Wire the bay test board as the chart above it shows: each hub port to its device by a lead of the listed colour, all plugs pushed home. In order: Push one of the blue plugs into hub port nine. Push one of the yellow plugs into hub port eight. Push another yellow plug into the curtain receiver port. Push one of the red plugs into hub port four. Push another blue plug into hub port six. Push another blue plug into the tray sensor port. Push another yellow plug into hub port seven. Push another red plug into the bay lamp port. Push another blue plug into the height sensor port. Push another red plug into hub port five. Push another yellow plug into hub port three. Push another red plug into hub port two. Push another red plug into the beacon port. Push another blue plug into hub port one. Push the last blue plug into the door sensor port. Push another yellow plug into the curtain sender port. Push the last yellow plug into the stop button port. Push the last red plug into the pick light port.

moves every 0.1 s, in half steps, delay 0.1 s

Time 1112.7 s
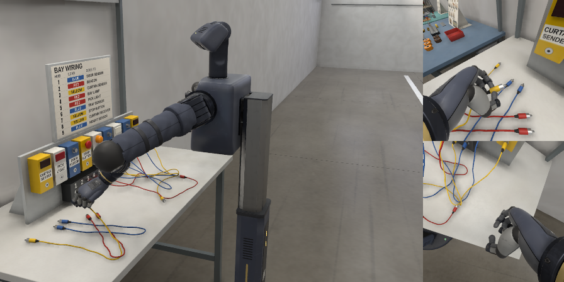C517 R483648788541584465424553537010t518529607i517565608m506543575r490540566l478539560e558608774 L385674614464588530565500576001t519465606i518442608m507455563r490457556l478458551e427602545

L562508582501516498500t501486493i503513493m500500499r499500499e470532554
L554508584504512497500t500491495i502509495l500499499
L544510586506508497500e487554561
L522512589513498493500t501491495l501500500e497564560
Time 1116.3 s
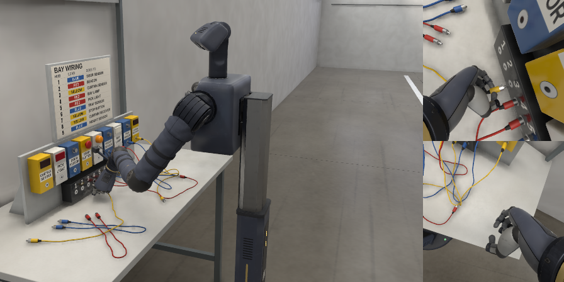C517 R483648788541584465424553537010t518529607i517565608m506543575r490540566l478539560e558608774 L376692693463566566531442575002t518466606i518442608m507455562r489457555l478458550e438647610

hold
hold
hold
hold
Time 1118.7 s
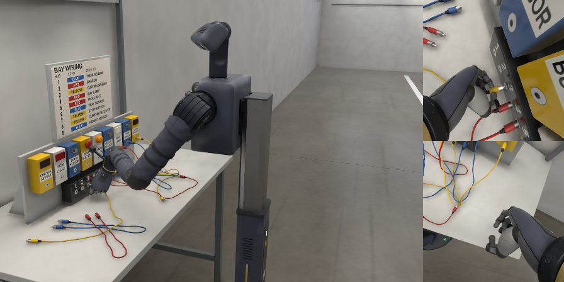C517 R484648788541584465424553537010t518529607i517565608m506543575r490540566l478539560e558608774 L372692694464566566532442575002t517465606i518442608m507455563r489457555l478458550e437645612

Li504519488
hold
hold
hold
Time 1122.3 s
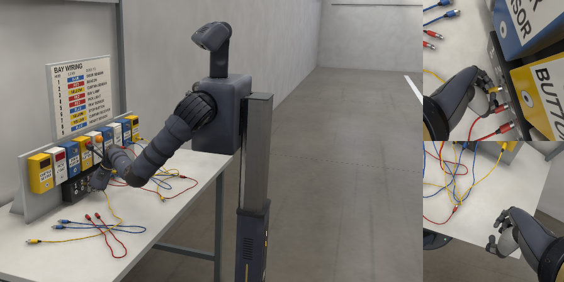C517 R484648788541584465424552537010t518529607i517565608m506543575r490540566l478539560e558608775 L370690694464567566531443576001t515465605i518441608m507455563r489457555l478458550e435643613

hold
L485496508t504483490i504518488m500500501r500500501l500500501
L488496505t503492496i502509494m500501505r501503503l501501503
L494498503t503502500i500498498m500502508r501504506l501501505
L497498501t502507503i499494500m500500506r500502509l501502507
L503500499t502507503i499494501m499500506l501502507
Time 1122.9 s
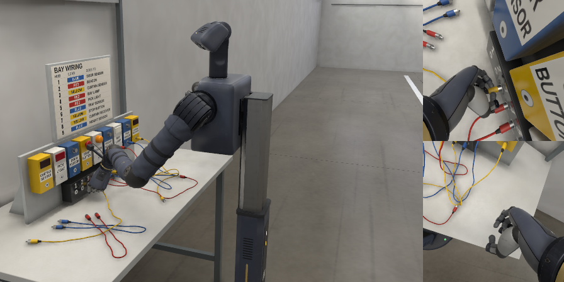C517 R484648788541584465424553537010t518529607i517565608m506543575r490540566l478539560e558608774 L370690694464566566532442575003t517466605i518439607m507457569r490460560l479459554e435644613

L509500496t500505501i499495501l500501505
L513496493t500501499i500499500m500500502r500500502l500501504
L513488493m500500501r500500501l500500501
L520478493496504500500m500500501l500500499
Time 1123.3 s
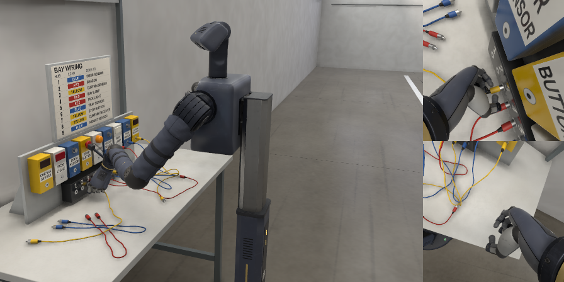C517 R483648788541584465424553537010t518529607i517565608m506543575r490540566l478539560e558608775 L372689693464566566532443575011t517472607i517434608m506457573r490460566l479461561e436645611

L525470491490508501500
L526468489484514505500
L525472488475520509500e482488490
L522474489466526511500
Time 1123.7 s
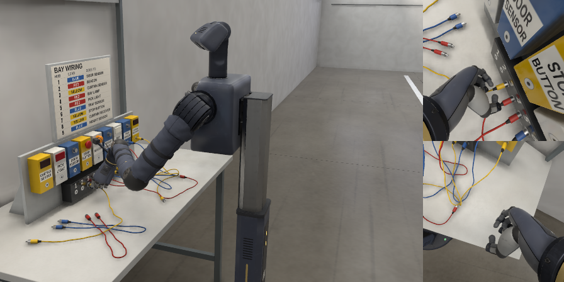C517 R483648788541584465424553537010t518529607i517565608m506543575r490540566l478539560e558608775 L378683691468573561542454578011t517472606i518434608m506457574r490460566l478461560e434644608

L519476490464528512500
L516480491466526513500
L515484492470524513500
L512488495478516511500
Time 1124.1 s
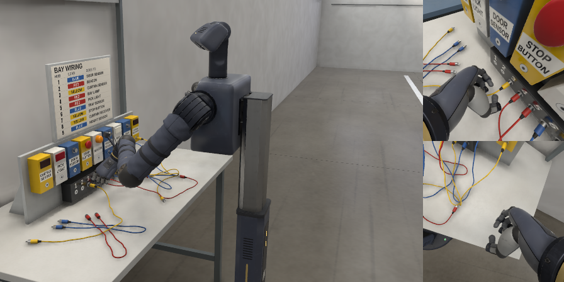C517 R483648788541584465424553537010t518529607i517565608m506543575r490540566l478539560e558608774 L382679688471584546561479576011t517472606i518435608m506457574r490460566l478461560e430641608

L506492497485510508500
L503496499
hold
hold
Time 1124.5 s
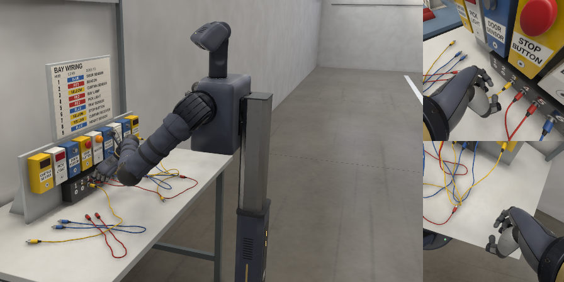C517 R483648788541584465424553537010t518529607i517565608m506543575r490540566l478539560e558608774 L383678687470586542565486575011t517472606i518435608m506457574r490460566l478461560e430640608

hold
L504502484500504500500
L510506465500506500500e496502457
L515512435498510499500e498502424
L520514409497514501500e506502396
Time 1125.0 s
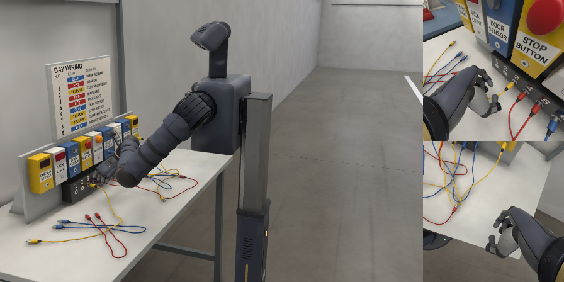C517 R483648788541584465424553537010t518529607i517565608m506543575r490540566l478539560e558608775 L384678684471586542567486573011t517472606i518435608m506457574r490460566l478461560e429640604

L524516390496516503500e513498375
L527516380496518503500e520486367
L529514377494516503500e527474367
L528512378493514505500e532464374
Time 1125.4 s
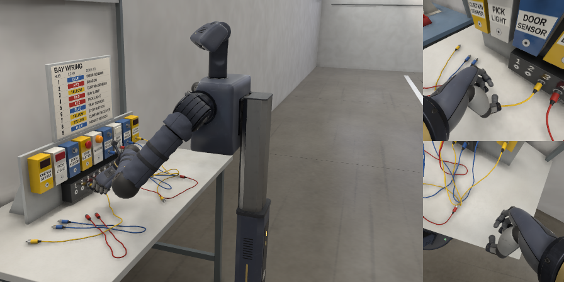C517 R483648788541584465424553537010t518529607i517565608m506543575r490540566l478539560e558608775 L389682662475587543575489565011t517472606i518435608m506457574r490460566l479461560e432639578

L526514382492512507500e535458382
L526516389492510507500e537454395
L521522411494508506500e533460422
L514528437495506504500
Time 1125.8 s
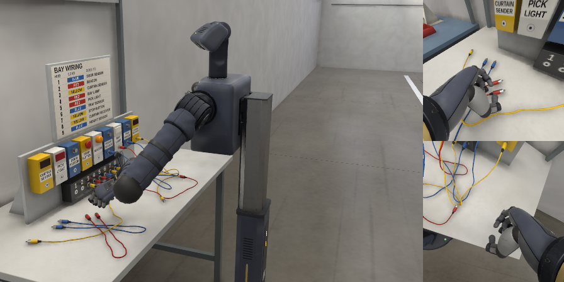C517 R483648788541584465424553537010t518529607i517565608m506543575r490540566l478539560e558608775 L396685633475588540582497558011t517472606i518435608m506457574r490460566l478461560e441628549

L507528465496502503500
L502522488
L501512498
L500504500
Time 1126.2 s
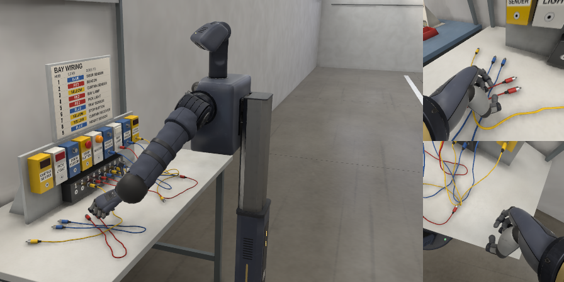C517 R483648788541584465424553537010t518529607i517565608m506543575r490540566l478539560e558608774 L397691627474588539583500556011t517472606i518435608m506457574r490460566l479461560e444627546

hold
hold
L495506509500502500500
L489516519500504500500
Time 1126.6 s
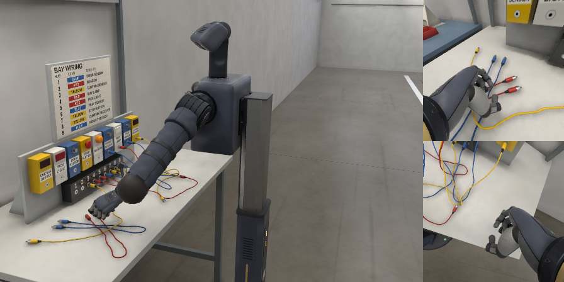C517 R483648788541584465424553537010t518529607i517565608m506543575r490540566l478539560e558608775 L397691627474588539583500556011t517472606i518435608m506457574r490460566l479461560e444628546

L482526529500506500500
L479534534500506500500
L485536528
L491532516
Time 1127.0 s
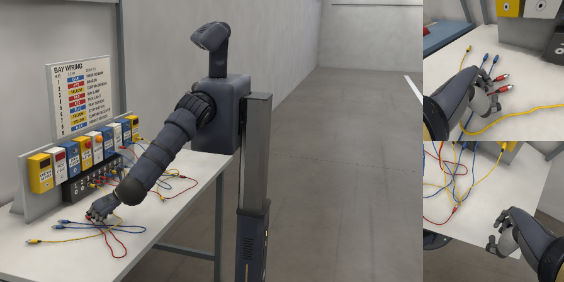C517 R483648788541584465424553537010t518529607i517565608m506543575r490540566l478539560e558608774 L393697633475588540585500553011t517472606i518435608m506457574r490460566l478461560e442631551

L497524505
L499514502
L500508500e495498502
hold
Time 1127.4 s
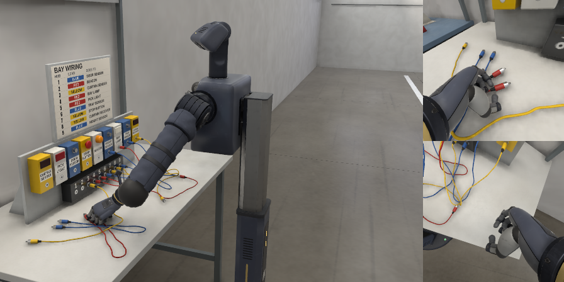C517 R484648788541584465424553537010t518529607i517565608m506543575r490540566l478539560e558608774 L392701635475588540585500553011t517471606i518435608m506457574r490460566l479461560e442634554

hold
hold
Lt500496500i500505500
hold
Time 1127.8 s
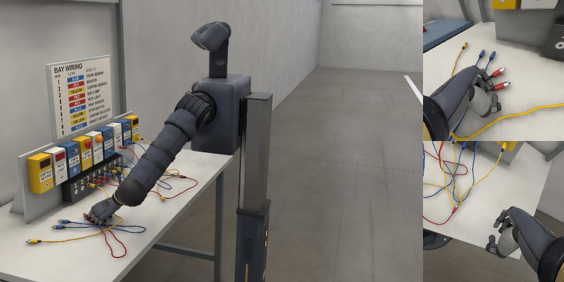C517 R484648788541584465424553537010t518529607i517565608m506543575r490540566l478539560e558608775 L392701635475588540585500553011t518471606i518435608m506457574r490460566l479461560e442634554

Lt500496500i501505500
Li501505500
Lt500498500
Lt499498500i500505500
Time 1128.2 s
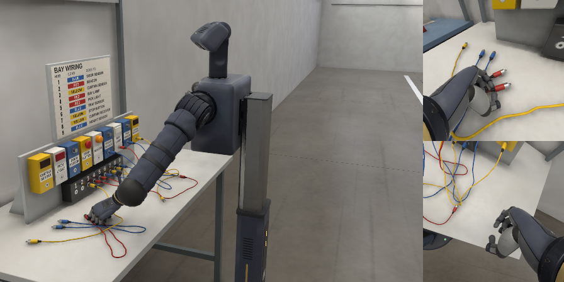C517 R483648788541584465424553537010t518529607i517565608m506543575r490540566l478539560e558608775 L392701635475588540585500553003t518467606i519441608m506457574r490460566l478461560e442634554

Lt499497500i500505500
Lt500501500i499500500
Lt500498499i500503499m500500499r500500499l500500499
Lt500495497i501505497m500500497r500500497l501500497
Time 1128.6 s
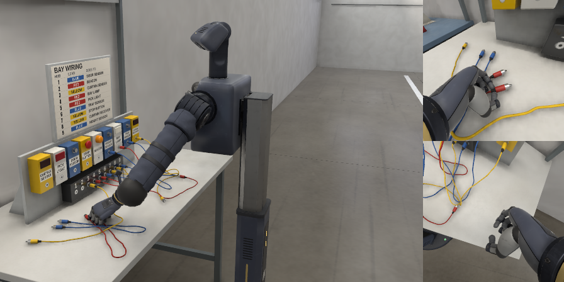C517 R483648788541584465424553537010t518529607i517565608m506543575r490540566l478539560e558608775 L392701635475588540585500553001t518466606i519444608m506457574r490460566l478461560e442634554

Lt500493497i501506497
Li501506497m500500497r500500497l501499497
Lm500500497r500500497
Lm500500497r500500497l501500498
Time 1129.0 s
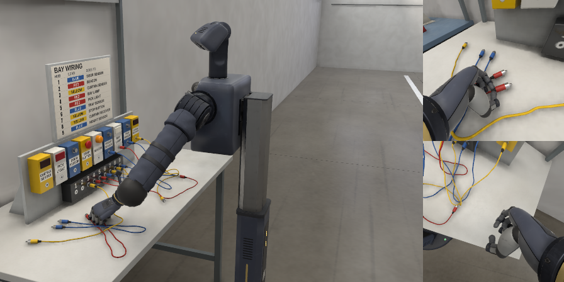C517 R483648788541584465424553537010t518529607i517565608m506543575r490540566l478539560e558608775 L392702635475588540585500553000t518464605i519446607m506456571r490460562l479460556e442634554

Lm500500497r500500497l500500498
hold
Lm500500497r500499497l500500498
hold
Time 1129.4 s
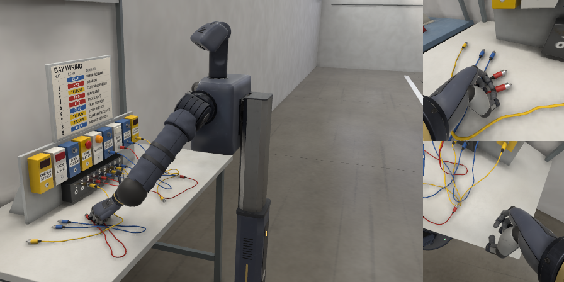C517 R483648788541584465424553537010t518529607i517565608m506543575r490540566l478539560e558608775 L392702635475588540585500553000t518464605i519446607m506456567r490460559l479460554e442634554

Lm500500497r500499498l500499498
hold
hold
Lm500499499r500499499l500499499
